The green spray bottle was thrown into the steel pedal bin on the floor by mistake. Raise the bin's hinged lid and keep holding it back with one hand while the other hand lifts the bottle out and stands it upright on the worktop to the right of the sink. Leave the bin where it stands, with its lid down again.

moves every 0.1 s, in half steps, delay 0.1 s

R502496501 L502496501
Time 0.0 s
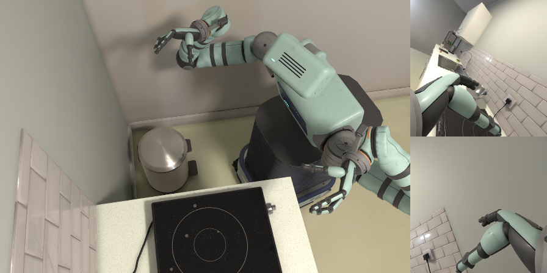C563 R489696413480511403409462514081t513490603i518589604m503590605e496768471 L569689314401514492493504600081t513510603i518411604m503411605e664721306

R501500502
R494512500501500496500
R482532494502498491500e511532510
R470554489501498487500e518550520
R459578486501498481500e528564528
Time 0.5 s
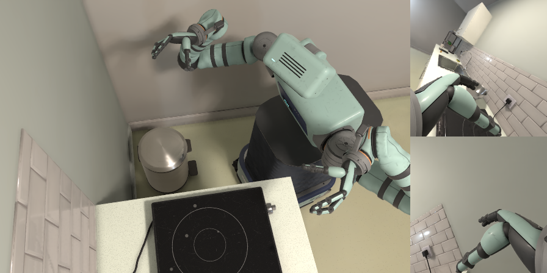C563 R485704411482513402406468513081t513490603i518589604m503590605e498775473 L569689314401514492493504600081t513510603i518411604m503411605e664721306

R451604488504498476500e539576537
R450626492504500474500e553584546
R454648498503502470500e568590555
R460666506502502468500e583586563
R470680518504504468500e597582570
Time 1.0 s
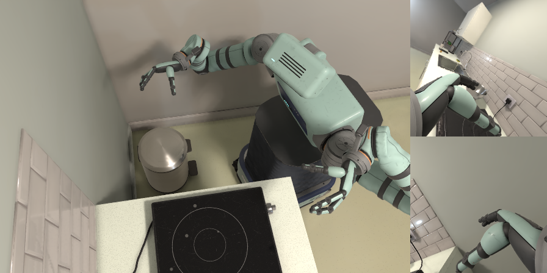C563 R472742409486519403401493513081t513490603i518589604m503590605e514798487 L569689314401514493493504600081t513510603i518411604m503411605e664721306

R483690531504506468500e610570573
R498696548505510470500e623558573
R501706574511524472500e635548564
R498720610526540475500e643538549 L502498501
R507726647541552477500e647528532
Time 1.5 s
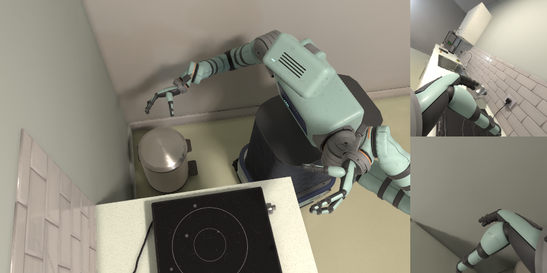C563 R469800427475533409407517532081t513490603i518589604m503590605e550813506 L569689314401514493493504600081t513510603i518411604m503411605e664721306

R531718666552556478500e645518518
R558692667557550479500e634506508
R577654652553540480500e618496502
R579616630547530482500e597490498
R570580602537522484500e573490493
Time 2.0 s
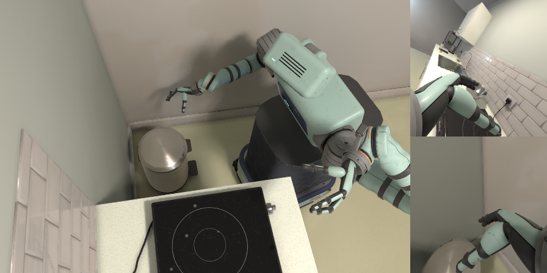C563 R484849470455574450431506572081t513490603i518589604m503590605e586813510 L569689314401514492493504600081t513510603i518411604m503411605e663721306

R553550569526516489500e548492494
R528524536515508494500
R509506512
hold
hold
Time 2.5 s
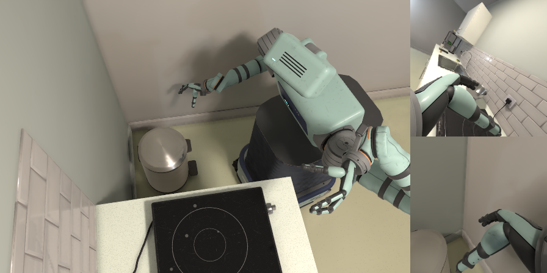C563 R491857480456582464436500577081t513490603i518589604m503590605e593812509 L569689314401514492493504600081t513510603i518411604m503411605e663721306

hold
hold
hold
R500496500
hold
R501496502
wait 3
L497500503504504499500
L485504506512510497500
L470510510524518496500
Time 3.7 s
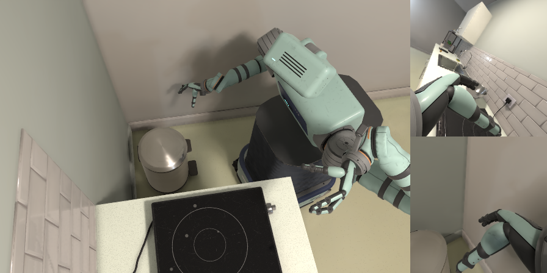C563 R491856481456582463436500577081t513490603i518589604m503590605e593812509 L568689315401515495495501600081t513510603i518411604m503411605e662721305

L455516518535526493500
L445520527545534488500
L434524540556540485500
L427522554566546483500
L423518570574550476500
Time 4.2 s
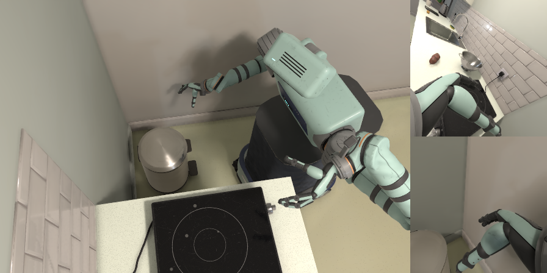C563 R491856480456582464437500577081t513490603i518589604m503590605e593812509 L553696323407519533523459588081t513510603i518411604m503411605e647720296

L423510584586552471500
L422502597592552466500e388492474
L422490605597548460500e381488486
L419476610601544451500e369488497
L413468610603538442500e360488512
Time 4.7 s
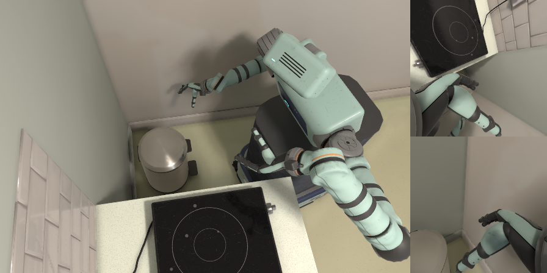C563 R491856480456582464437500577081t513490603i518589604m503590605e593812509 L534697347434497575527406521081t513510603i518411604m503410605e622717290

L404466606601530434500e362492526
L392470601595520428500e364492542
L378480596589512421500e368494557
L368494596582504419500e374494572
L363512594571496417500e385500582
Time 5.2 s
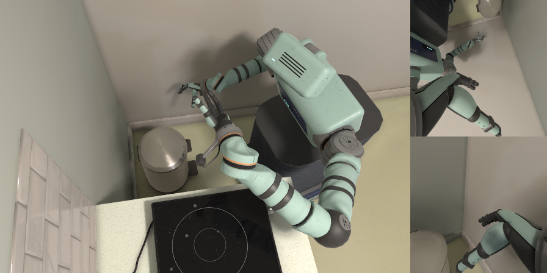C563 R491857481456582464437500577081t513490603i518589604m503590605e593812510 L501688378437465569458441431081t513510603i518411604m503410605e577713304

L367530593561490418500e398502591
Re496502499 L372548589554486420500e411506596
R502496499e496504499 L386558586545482426500e424508598
L401564580536480433500e436510595
L418564573530480441500e450512592
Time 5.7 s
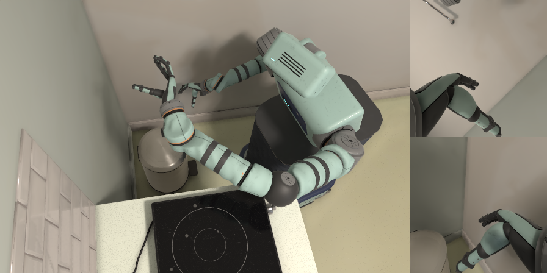C563 R491857481456582464437500577081t513490603i518589604m503590605e593812509 L464701402412493548452521415081t513510603i518411604m503410605e554714330

L437560566524480450500e460512585
L451556556520482458500e472516574
L461548547516484465500e478514568
L473536538512486474500e484512556
L487524528510490481500e490510540
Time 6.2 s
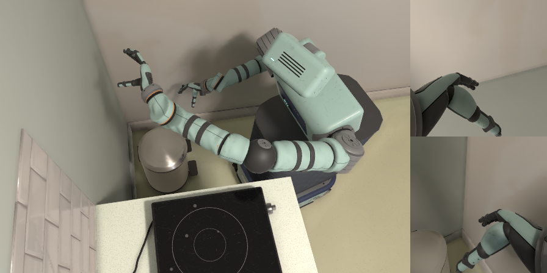C563 R491856481456582463437500577081t513490603i518589604m503590605e593812509 L448718418409523535481552417081t513510603i518411604m503410605e547717350

L494516518507492486500e493508527
L498504509
L502498501
hold
hold
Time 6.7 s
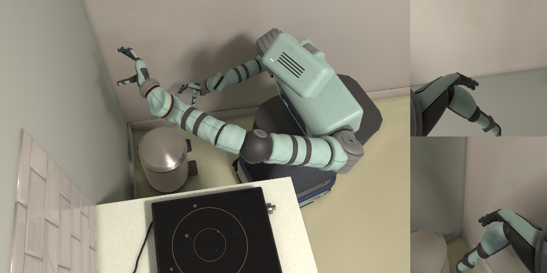C563 R491857481456582463437500577081t513490603i518589604m503590605e593812510 L446722422410529532489557419081t513510603i518411604m503410605e546717353

hold
hold
hold
L508494498
L510494497
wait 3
Rt500504501i500496501m500496500 L503506505499498498500t500496501i500504501m500504500
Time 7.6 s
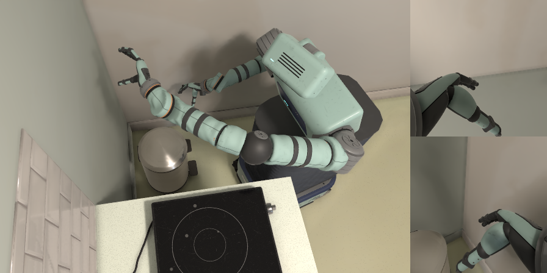C563 R491857481456582463436500577081t513490603i518589604m503590605e593812510 L446722422410529532489557419081t513510603i518411604m503410605e546717352

Rt500510501i500490501m500490500 L505518513500498494500t500490501i500510501m500510500
Rt500511501i500488501m500488500 L504538524499494490500t500489501i500512501m500512500
Rt500513500i500488500m500488500 L503556534498490486500t500487500i500512500m500512500
Rt500506500i500497500m500497500 L503570545497490482500t500489500i500511500m500512500
Rt500510500i500494500m500497500 L506582554497490480500t500489500i500511500m500512500
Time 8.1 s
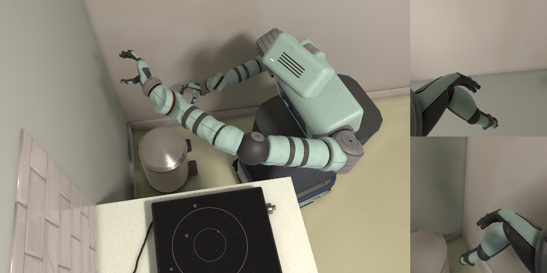C563 R491857481456582463437500577060t513503605i518575606m503576605e593812510 L446733428412538527499557418059t513497605i518425606m503424605e543726355

Rt500502500i500499500m500498500 L506586554499488480500t500498500i500501500m500502500
Rt500503500i500496500m500495500 L506588546501488479500t500489499i500506499m500503499
Rt500502500i500499500m500499500 L508590539504488482500t500499500i500502500m500502500
Rt501516498i500490499m500495499 L514590538507492488500t500496500i500505500m500505500e509580543
Rt499500500i500499500m500498500 L516594531513496493500t500499500m500504500
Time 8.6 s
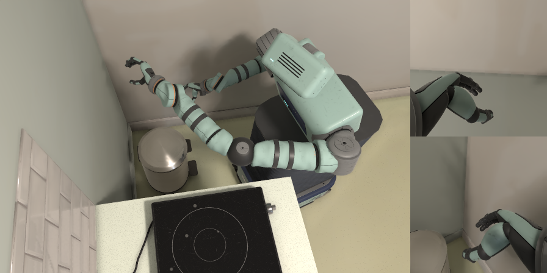C563 R491857481456582463436500577051t513509605i518571606m504573605e593812510 L447759442418554519518556419041t513487604i518434605m504432605e541755366

Rt500497500m500498500 L521596525517498495500t501486498i500509499
L523600519518498497500t500499500i500501500m500502500
Rt500496500 L524598514518498497500t500492499i500505499m500504500
L529596507518500497500t499505500i500496500m500501500
L533596500518500497500t500504500i500497500
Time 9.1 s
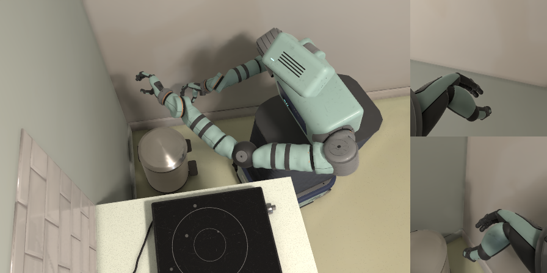C563 R491857481456582463437500577049t513509605i518570606m504571605e593812509 L452787448420554526523567429029t513480604i518440605m504438605e550780373

L535598491518498497500t500505501
L540598486516498498500
L542596485515500496500e531546494
L542594485517500494500e522532490
L543594485516498490500e520526489
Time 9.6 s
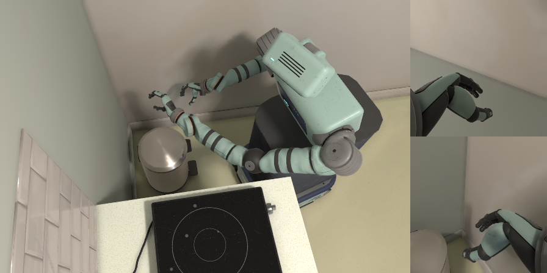C563 R491856481456582463436500577050t513508604i518570606m504571605e593812509 L462815445422552534525577442036t513485605i518436605m504437605e560796373

L548594487513498486500e518524491
L553590488512498484500e519520493
L555588490512498482500e517518494
L556586492511500479500e515516494
L558584491510500477500e515516494
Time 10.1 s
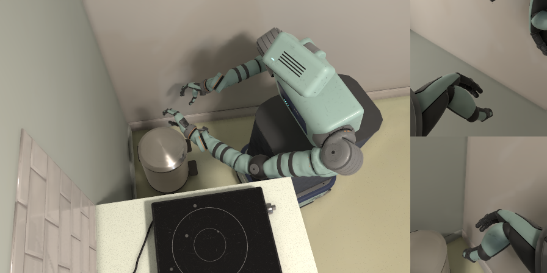C563 R491856481456582463436500577050t513508604i518570606m504571605e593812509 L476842443428558539538579453036t513485605i518436605m504437605e566803371

L561580488510500477500e518518491
L564578483510502475500
L565576481509502473500
L567572480509502473500
L561564480508502475500
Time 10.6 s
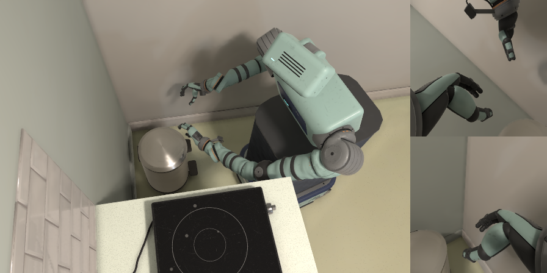C563 R491856481456582463436500577050t513508604i518570606m504571605e593812509 L493866439444569546556573460036t513485605i518436605m504437605e573810367

L552552484507502480500
L536536488505502486500
L523520492502502491500
hold
L504498499
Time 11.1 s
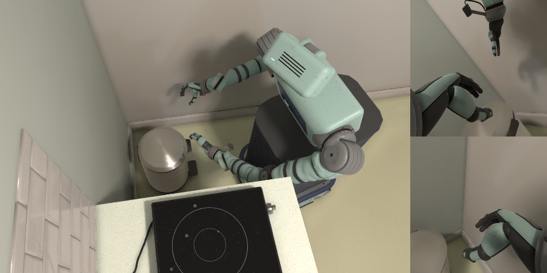C563 R491856481456582463437500577050t513508604i518570606m504571605e593812509 L504877436455574550565566463036t513485605i518436605m504437605e576812365

hold
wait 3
L500496500
R504496499
L500494500502500499500
hold
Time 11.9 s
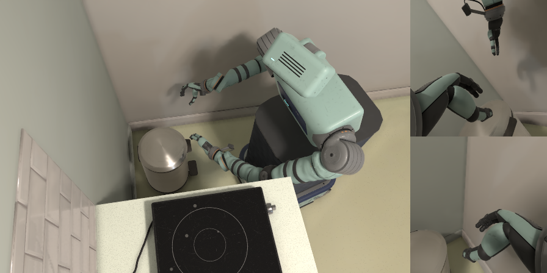C563 R491856481456582463437500577050t513508604i518570606m504571605e593812509 L504878436455574550566565463036t513485605i518436605m504437605e576812366

hold
hold
hold
Le512508507
Le521512509
Le519512510
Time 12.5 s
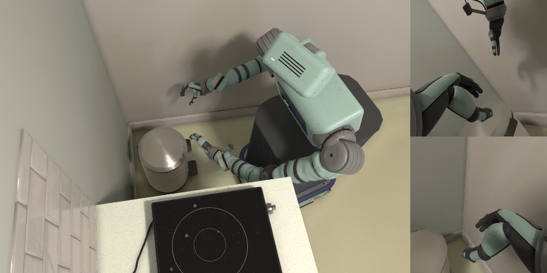C563 R491856481456582463436500577050t513508604i518570606m504571605e593812509 L503877436455574551566565463036t513485605i518436605m504437605e578813367

Le517510510
hold
Le508504506
hold
hold
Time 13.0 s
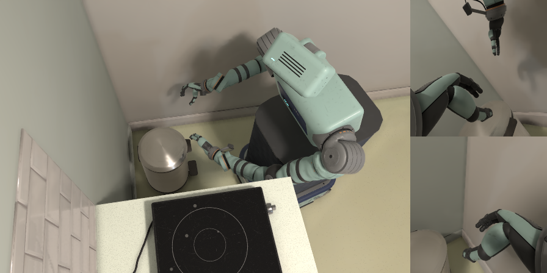C563 R491856481456582463436500577050t513508604i518570606m504571605e593812509 L504877436455574551566565463036t513485605i518436605m504437605e582815368

hold
hold
R502506499 L504504501e501510502
R504522501502500499500e498522499 L505522503e505534497
R504538501e498538499 L504540501499500498500e510562489
R502548499e498544499 L502550499501500498500e509572487
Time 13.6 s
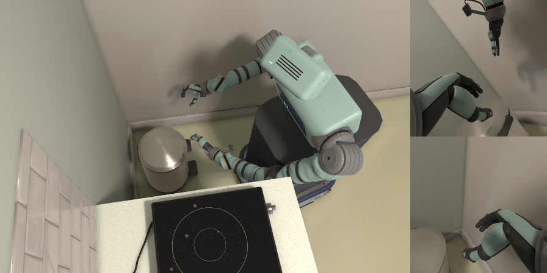C563 R492861481456583464437500577050t513508604i518570606m504571605e593814509 L504882436456574551566565463036t513485605i518436605m504437605e582818368

R499548498500500500500e495546497 L502550499e506570490
R502540499e496542499 L502542499e509568485
R502534499e498540501 L500534500e510568483
R502534499e496540501 L499532498e511568485
R499526498e497538503 L497526497499500502500e512568482
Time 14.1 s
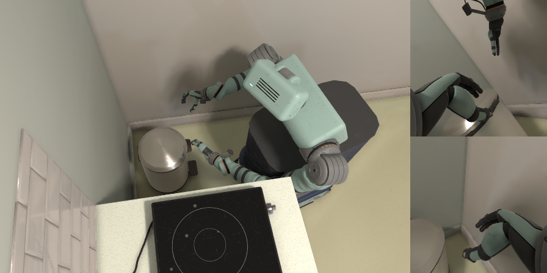C563 R492875481457583464437500577050t513508604i518570606m504571605e593828509 L504896436457574551567565463036t513485605i518436605m504437605e586842364

R498508499499500502500e495530505 L497508497e514562482
R498494499 L498494499
L500490500501500504500
hold
L502500501500500500500
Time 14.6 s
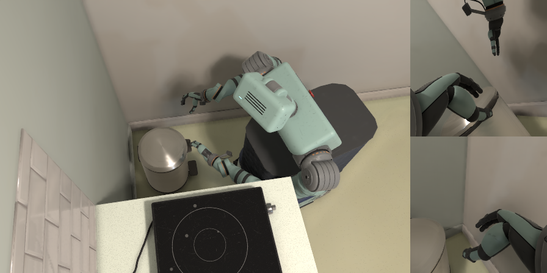C563 R491876481456582464437500577050t513508604i518570606m504571605e593831510 L504897436455573551565566463036t513485605i518436605m504437605e588850361

hold
L501502498t500497499
R502498499 L501508498502498501500t500493499i500503500m500501500
L496516499505498503500t500498500i500500501m500500501
L489524499505496505500t500496500i500502500m500501500e467488515
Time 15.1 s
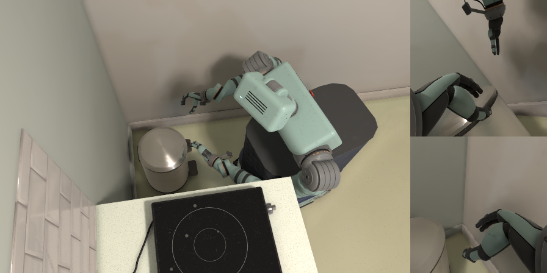C563 R491876481456582464437500577050t513508604i518570606m504571605e593831510 L503899436454572551565567464030t513480604i518438605m504437605e587849363

L485524498505496503500t500503500m500501500e457484517
L480514501502498501500t500502500i500501500e456480522
L481506505e459478523
L485500506e468482519
L490498503t500496500i500505500m500505500e478488512
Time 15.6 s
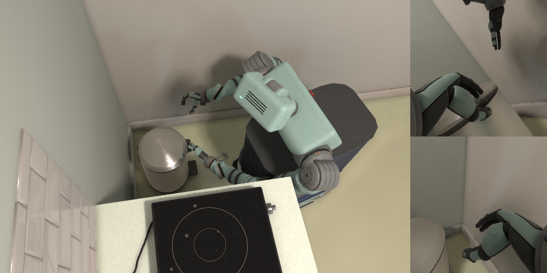C563 R491876481456582464437500577050t513508604i518570606m504571605e593831510 L498904436452570552565569467032t513482604i518438606m504438605e576844368

L494498502i500506500e482490511
L496498501i500506500m500505500e484492510
L496496501t500496500i500506500m500505500e486492508
L496498501i500506499m500505500e487492507
Lt500497500i500506499e488492509
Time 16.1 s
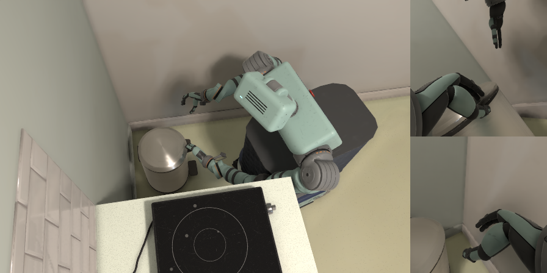C563 R491876481456582464437500577050t513508604i518570606m504571605e593831510 L496904437452570552564569467019t513477604i518447605m504445605e573842369

L498500501t500499500i500506500m500504501
L498500501500500500500t500501500
Li500504500m499503501
Li500506500m499504501
hold
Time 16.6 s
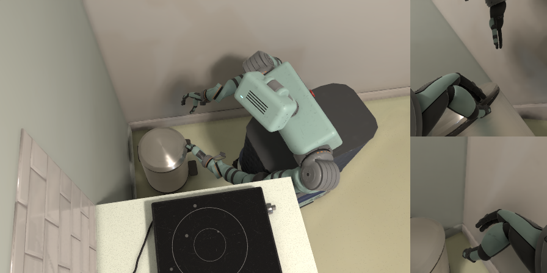C563 R491876480456582464437500577050t513508604i518570606m504571605e593831510 L496903437451569553564570467016t513479605i518454606m504448605e572842370

L501498498499498498500i500504500m500504501
L501488498502496499500i500503499m500504500
L501474498505494503500m500506500
L499456498509492504500m500506500e517514471
L499444496512492505500m500505500e514512467
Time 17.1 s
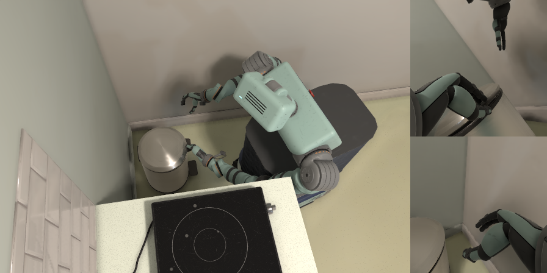C563 R491877481456582464436500577050t513508604i518570606m504571605e593831510 L495898437448567553564572473012t513481605i518459605m503454606e576845366

L497438497512492505500t500494499i500501500m500500499e516510473
L490432494514490505500t500490498i500503499m500500499e513508478
L484426494518490506500t500486497i499506498m500501499e508504481
L478422493519490503500t500487497m500502499e504502491
L469416492519490501500i499506497m500502499
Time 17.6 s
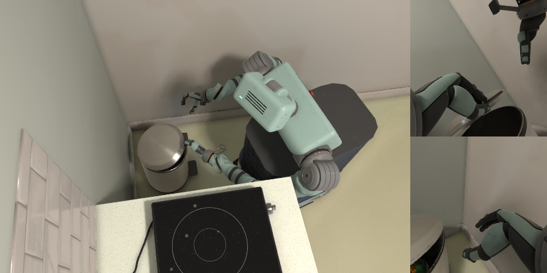C563 R491876481456582464437500577050t513508604i518570606m504571605e593831510 L491879436440557556563577489004t513475604i517460605m504457604e580847360

R499498496 L460416490521492501500t500490498i499508497m500502499
R495502489498502499500 L454420489523494500500e470488495
R489508474497504497500 L447422487524494498500e454480489
R483516459496508493500 L439426487525494493500e443474488
R504494509500500500500 L501498498502500499500
